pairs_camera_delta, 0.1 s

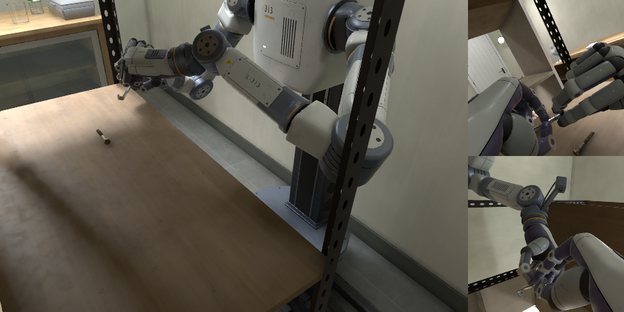R -221 -181 821, -11 67 -74, 67 -50 -55, 3, tips 15 36 124, 24 52 125, 6 56 125, -10 40 62, -21 39 56. L -231 -154 800, -56 53 64, 82 44 35, 0, tips 18 -39 106, 19 -52 108, 6 -45 63, -10 -42 56, -22 -42 51. Camera 1279, 1 -83 -56

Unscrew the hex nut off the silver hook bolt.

R: position x=+0 y=-1 z=+0 rotation rx=+3.5 ry=-18.8 rz=+20.5 grip=-3 thumb thumb_x=+0 thumb_y=+10 thumb_z=-3 index index_x=-1 index_y=-3 index_z=-2 middle middle_x=+0 middle_y=-4 middle_z=-2 ring ring_x=+0 ring_y=+0 ring_z=-3 little little_x=+1 little_y=+1 little_z=-2 | L: position x=+1 y=+1 z=+1 rotation rx=-1.0 ry=+7.4 rz=-8.2 grip=+1 thumb thumb_x=+1 thumb_y=-12 thumb_z=-4 index index_x=+5 index_y=+18 index_z=-17 middle middle_x=+0 middle_y=+0 middle_z=+0 ring ring_x=+0 ring_y=+1 ring_z=+1 little little_x=+1 little_y=+1 little_z=+1
